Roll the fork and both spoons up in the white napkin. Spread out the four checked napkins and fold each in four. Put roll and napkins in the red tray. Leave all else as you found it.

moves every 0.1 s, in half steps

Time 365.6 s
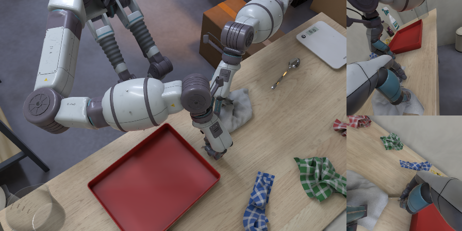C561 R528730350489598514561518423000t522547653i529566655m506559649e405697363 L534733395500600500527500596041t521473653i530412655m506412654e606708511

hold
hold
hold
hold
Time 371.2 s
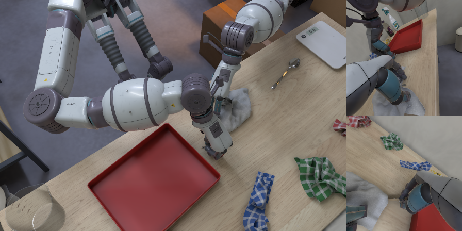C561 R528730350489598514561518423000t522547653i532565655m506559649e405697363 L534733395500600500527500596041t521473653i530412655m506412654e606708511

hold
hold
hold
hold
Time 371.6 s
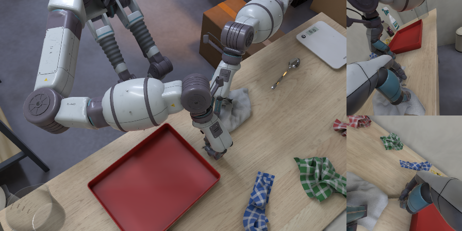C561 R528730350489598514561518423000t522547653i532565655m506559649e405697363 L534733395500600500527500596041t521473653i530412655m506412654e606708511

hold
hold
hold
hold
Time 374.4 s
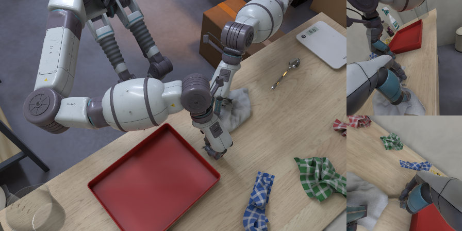C561 R528730350489598514561518423000t522547653i532565655m506559649e405697363 L534733395500600500527500596041t521473653i530412655m506412654e606708511

hold
Lt500498500
L500500500500504500500
Ri501485494m500487492 L502500498500510500500t501490498i500505499m500503499
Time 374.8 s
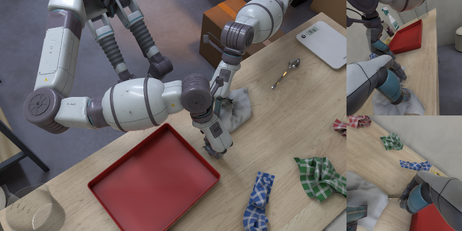C561 R528730350489598514561518423000t522547653i528565654m507559650e405697363 L534733395500600500528500596039t521471653i530412655m506412654e606708511

L504500496500518500500t501483496i500511498m500506499
L504500496500522500500t501481495i500512497m500507498
L504500496500526500500t501488497i500508498m500505499
L506500497500530500500t500498500i500502500
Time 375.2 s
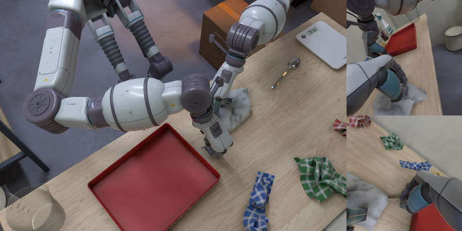C561 R528730350489598514561518423000t522547653i531564655m507559650e405697363 L535733394500600500543500590011t523453649i530424652m506419652e606708511

L508500497500532502500t499517504i500491503m500496502e500496496
L509500495500532502500t498519505
L506498497500524500500t499513503
hold
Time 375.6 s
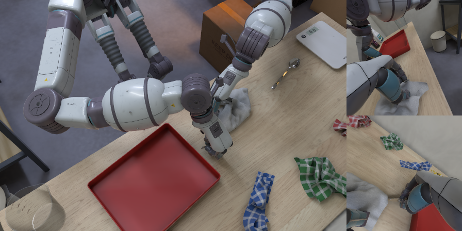C561 R528730350489598514561518423000t522547653i531564655m507559650e405697363 L536733394499600500561501579034t521469654i530416655m506415654e606708509

L500500500
hold
L500500500500500500500
Lt500495500i500503500m500503500
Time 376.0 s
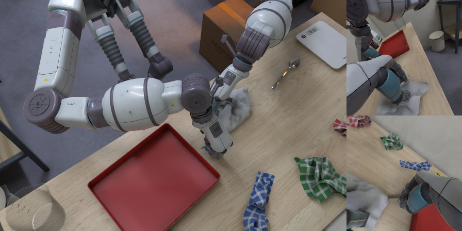C561 R528730350489598514561518423000t522547653i531564655m507559650e405697363 L536733394500600500562500579034t521470653i530415655m506415654e605708509

Lt500493500i500505500m500505500
Li500505500m500505500
Lt500495500i500505500m500505500
Lt500495500i500505500m500505500
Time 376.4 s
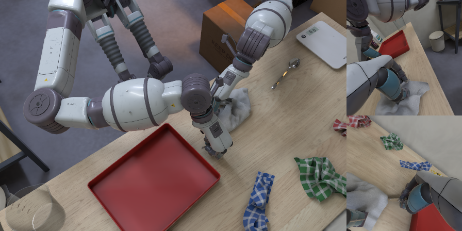C561 R528730350489598514561518423000t522547653i531564655m507559650e405697363 L536732393500600500562500579022t521463654i530421655m506421654e605708509

Lt500495500i500506500m500505500
Lt500495500i500506500m500505500
Lt500495500i500506500m500505500
Lt500495500i500506500m500505500
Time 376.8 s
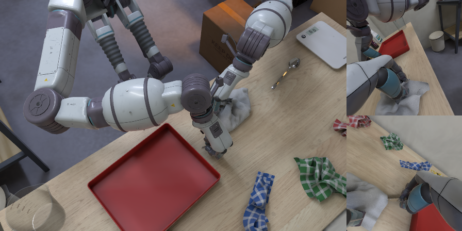C561 R528730350489598514561518423000t522547653i531564655m507559650e405697363 L536732393500600500562500579010t522457654i530427655m506426655e605708509

Lt500495500i500506500m500505500
Lt500494500i500506500m500505500
Lt500494500i500507500m500505500
Lt500493499i500506499m500506500
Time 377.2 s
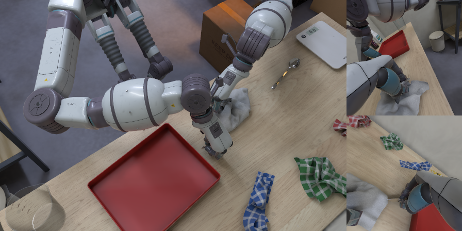C561 R528730350489598514561518423000t522547653i531564655m507559650e405697363 L536732394500600500562500579000t522453655i530434656m506433655e605708509

Lt499496499m500506500
Lt500490497i500507498m500502499
Lt501476492i499515494m501504497
L500500500t504465486i498523490m501507495
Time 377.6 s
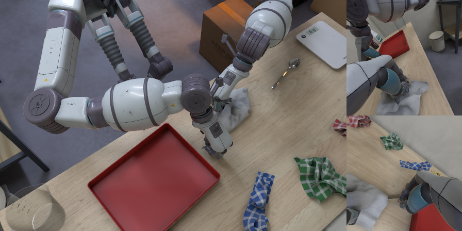C561 R528730350489598514561518423000t522547653i531564655m507559650e405697363 L536732394500600500562500579000t521453655i530436655m506438654e605708509

Lt505460482i498526488m501509495
hold
Lt505462483
hold
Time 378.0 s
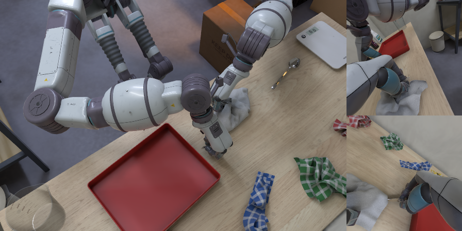C561 R528730350489598514561518423000t522547653i531564655m507560650e405697363 L536732394500600500562501579000t520451654i530437655m506438654e605708509

Lt505465485i498523490m500508496
Lt504471489i498519492m500506497
Lt503475491i499516494m500505498
Lt503476491i496514494
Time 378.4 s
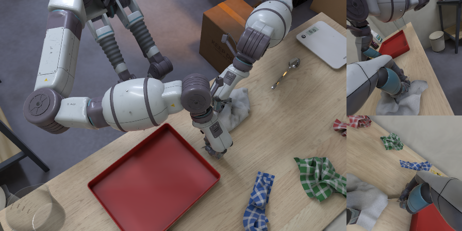C561 R528730350489598514561518423000t522547653i531564655m507559650e405697363 L536732394500600500562501579000t521451654i535439655m505438654e605708509

Lt503473490i494515494m501506497
Lt504470488i496518492m501507496
Lt506466486i497520491m501508496
Lt505464484i495521490m501509495
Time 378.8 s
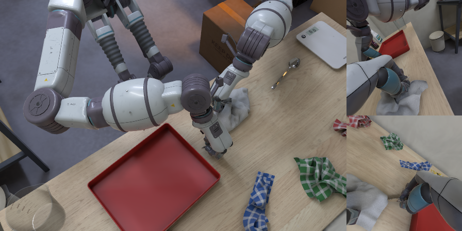C561 R528730350489598514561518423000t522547653i531564655m507559650e405697363 L536732394500600500562501579000t520451654i533439655m506437654e605708509

Lt505462483i495523489m501510495
hold
hold
hold
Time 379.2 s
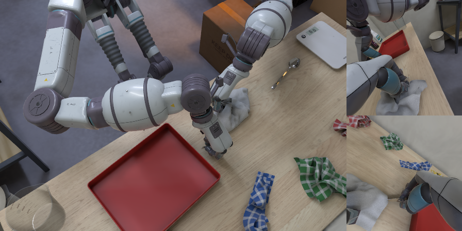C561 R528730350489598514561518423000t522547653i531564655m507559650e405697363 L536732394500600500562501579000t519450654i530438655m505438654e606708509

hold
hold
hold
hold
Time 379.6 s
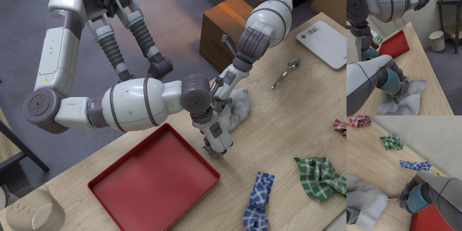C561 R528730350489598514561518423000t522547653i531564655m507560650e405697363 L536732394500600500562501579000t519450654i530438655m505438654e606708509

hold
hold
hold
hold
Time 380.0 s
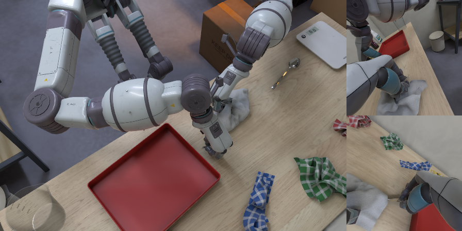C561 R528730350489598514561518423000t522547653i531564655m507560650e405697363 L536732394500600500562501579000t519450654i530438655m505438654e606708509

hold
hold
hold
hold
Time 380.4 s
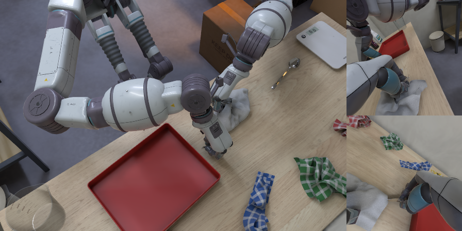C561 R528730350489598514561518423000t522547653i531564655m507560650e405697363 L536732394500600500562501579000t519450654i530438655m505438654e606708509

hold
hold
hold
hold
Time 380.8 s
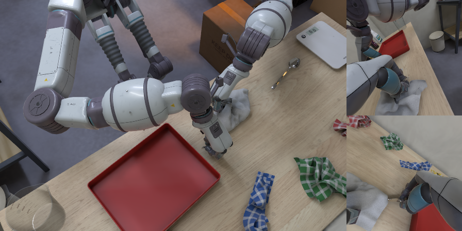C561 R528730350489598514561518423000t522547653i531564655m507559650e405697363 L536732394500600500562501579000t519450654i530438655m505437654e606708509

hold
hold
hold
hold
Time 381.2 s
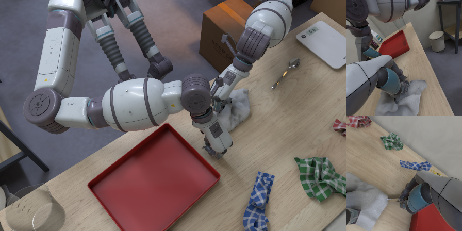C561 R528730350489598514561518423000t522547653i531564655m507560650e405697363 L536732394500600500562501579000t519450654i530438655m505437654e605708509

hold
hold
hold
hold
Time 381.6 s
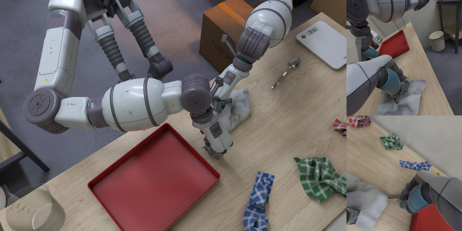C561 R528730350489598514561518423000t522547653i531564655m507560650e405697363 L536732394500600500562501579000t519450654i530438655m505437654e606708509

hold
hold
hold
hold
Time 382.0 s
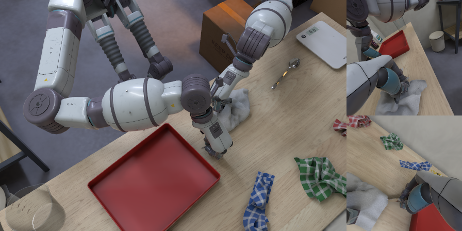C561 R528730350489598514561518423000t522547653i531564655m507560650e405697363 L536732394500600500562501579000t519450654i530438655m505437654e606708510

hold
hold
hold
hold
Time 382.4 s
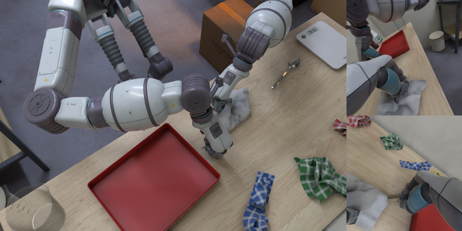C561 R528730350489598514561518423000t522547653i531564655m507560650e405697363 L536732394500600500562501579000t519450654i530438655m505437654e606708510

hold
Rt499530487i498484493
hold
hold
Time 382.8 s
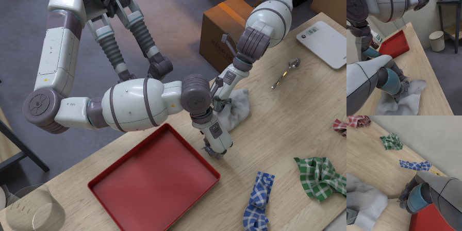C561 R528730349489598514561518423000t522547653i531564655m507560650e405697363 L536732394500600500562501579000t519450654i530438655m505438654e606708510

hold
hold
hold
hold
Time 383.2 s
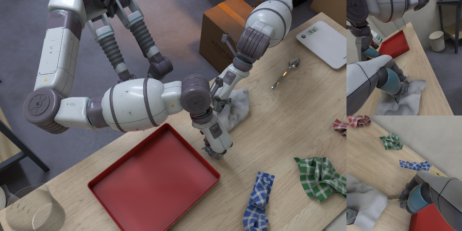C561 R528730349489598514561518423000t522547653i531564655m507560650e405697363 L536732394500600499562501579000t519450654i530438655m505438654e606708510

hold
hold
L500500498500502500500
L500500498500506500500
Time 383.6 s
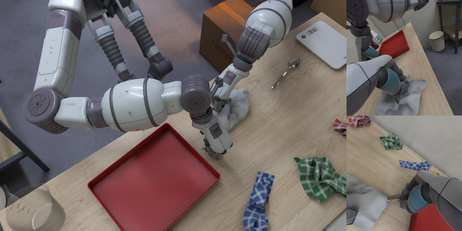C561 R528730349489598514561517423000t521547653i531564654m507560650e405697363 L537732394500600499562501578000t519450654i530438655m505438654e606708510

L500500500500508500500
L502498502500510500500
L502498504502512498500
Rt501530487i498485493 L502500504502514498500
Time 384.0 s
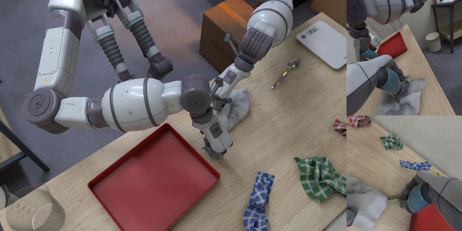C561 R528730350489598514561518423000t522547653i531564654m507560650e405697363 L537732395500600500567501574000t519450654i530438655m505437654e606708510

L502500504500516500500
L503500506500516500500
L503500508500514500500
L503500508500514500500
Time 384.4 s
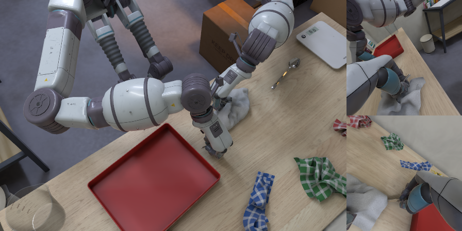C561 R528730350489598514561518423000t522547653i531563654m507560650e405697363 L538732395500600499574500567000t519450654i530438655m505437654e605709509

L503500508502514500500
L501500508502514500500
L501500508500510498500
L501500508500508498500
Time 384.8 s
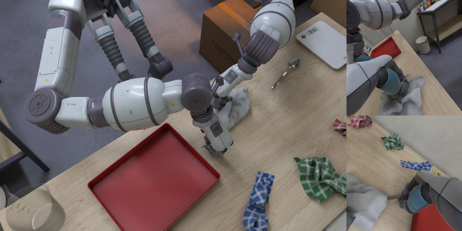C561 R528730351489598514561518423000t523546653i531563654m507559650e405697363 L538732396500600500579500561000t519450654i530437655m505437654e605709508

L501500508500506500500
Ri498487494m500487491
L501502506
hold
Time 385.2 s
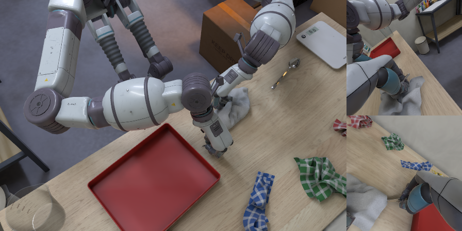C561 R528730351489598514561518423000t523546653i529563654m507558649e405697363 L538732396500600500580500560000t519450654i530437655m505437654e605709508

hold
hold
hold
Rt498531487i500488495
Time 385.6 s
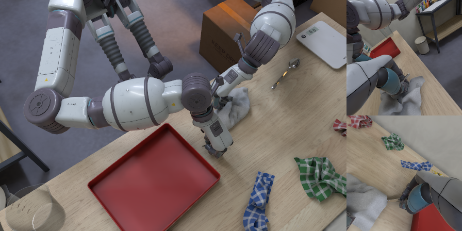C561 R528730351489598514561518423000t523546653i529563654m507558649e405697363 L538732396500600500580500560000t519450654i530437655m505437654e605709508

hold
hold
hold
hold
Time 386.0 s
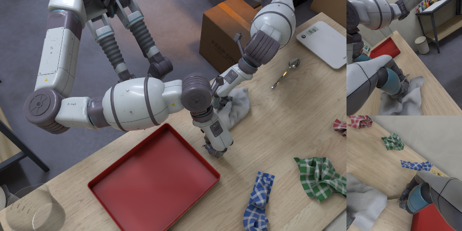C561 R528730351489598514561518423000t523546653i529563654m507558649e405697363 L538732396500600500580500560000t519450654i530437655m505437654e605709508

hold
hold
hold
hold
